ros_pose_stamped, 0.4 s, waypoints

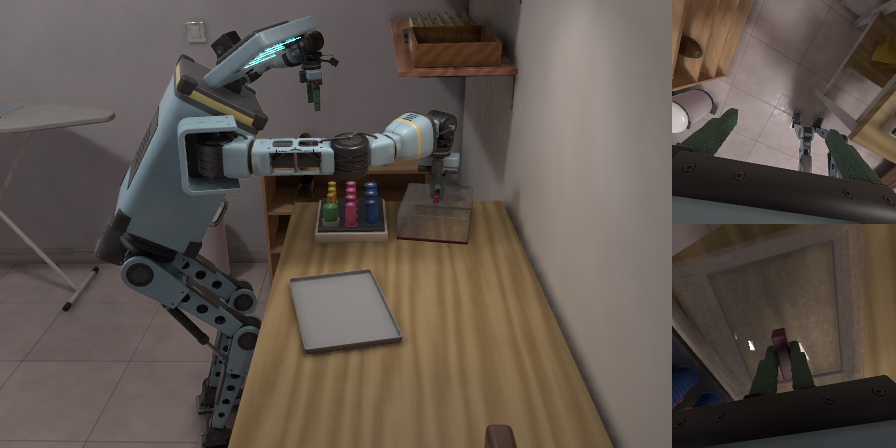R 683 -214 95, 0 1 -100, 89 -45 -1, 16. L 437 345 245, 1 0 -100, 0 -100 0, 110. Base. Camera 37 -1865 828, 19 89 -42, 98 -22 -3
right_pose: {position: {x: 0.6834, y: -0.2138, z: 0.0954}, orientation: {x: -0.850, y: -0.526, z: -0.002, w: 0.006}}
right_gripper: {position: 0.0155}
left_pose: {position: {x: 0.4365, y: 0.3449, z: 0.2445}, orientation: {x: 1.000, y: 0.000, z: 0.005, w: 0.002}}
left_gripper: {position: 0.1100}
base: {forward: 0.0000, left: 0.0000, turn_left: 0.000}

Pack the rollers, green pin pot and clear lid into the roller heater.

right_pose: {position: {x: 0.6714, y: -0.2102, z: 0.2108}, orientation: {x: -0.846, y: -0.533, z: -0.001, w: 0.005}}
right_gripper: {position: 0.0004}
base: {forward: 0.0000, left: 0.0001, turn_left: 0.000}
